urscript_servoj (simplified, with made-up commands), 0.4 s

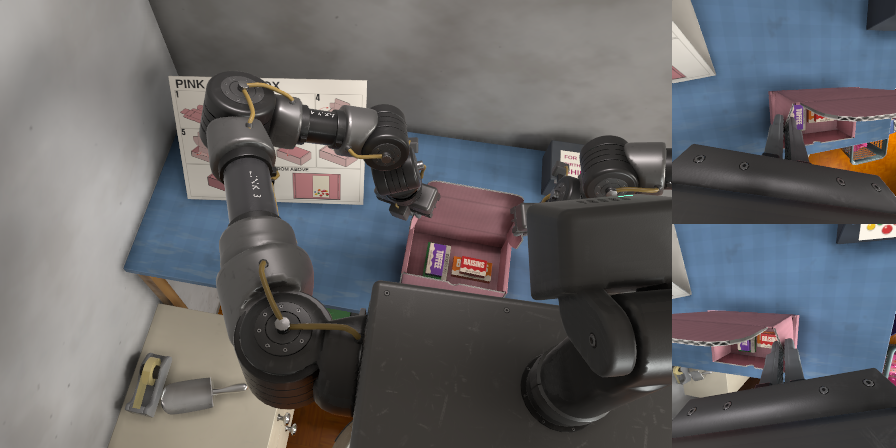R joints 82 20 -110 109 -58 -26 -18, 475 -86 171, 21 20 -96, 21 -97 -15, 5. L joints 82 28 -108 109 -55 -22 -33, 488 126 171, 19 -23 -95, -32 -93 16, 5. Torso joints 918. Base. Camera -80 164 1194, 45 10 -89, 16 -99 -3
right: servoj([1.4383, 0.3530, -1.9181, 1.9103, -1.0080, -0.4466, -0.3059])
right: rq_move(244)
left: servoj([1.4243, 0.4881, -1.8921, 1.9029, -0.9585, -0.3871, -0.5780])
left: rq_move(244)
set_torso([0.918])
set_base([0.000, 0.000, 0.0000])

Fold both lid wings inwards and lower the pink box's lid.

right: servoj([1.2963, 0.4930, -1.9020, 2.0224, -0.7388, -0.6473, -0.3553])
right: rq_move(241)
left: servoj([1.2831, 0.6370, -1.8708, 1.9978, -0.6810, -0.5009, -0.6282])
left: rq_move(241)
set_torso([0.916])
